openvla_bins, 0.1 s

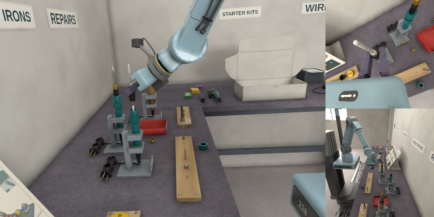R -82 -53 680, -73 51 46, 34 -32 88, 16. Base. Camera 404, -7 -95 -31

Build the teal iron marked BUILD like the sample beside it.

128 130 129 128 128 128 0 128 128 128
